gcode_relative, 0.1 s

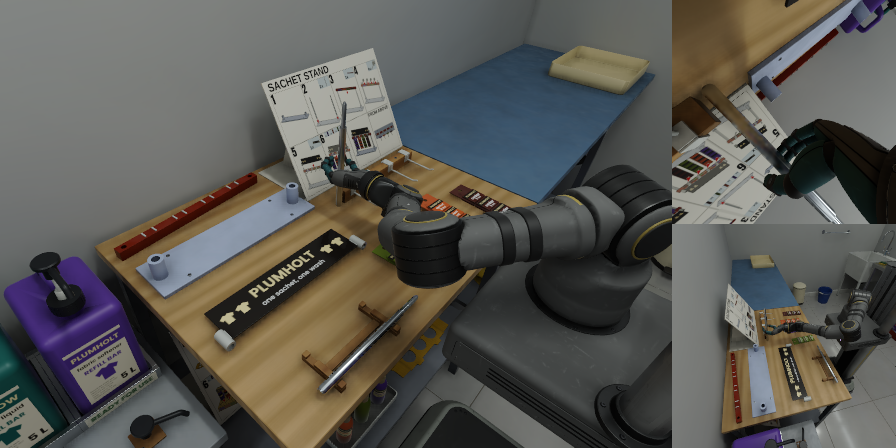R 611 -69 122, 75 -66 0, 66 75 0, 28, tips 13 19 104, 18 60 105, 3 60 105. Base. Camera 58 588 628, 50 -59 -63, -74 -67 4

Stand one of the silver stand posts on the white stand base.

G91 G1 X-0.4 Y0.8 Z-0.1 A0.0 B0.0 C0.0 S27.9
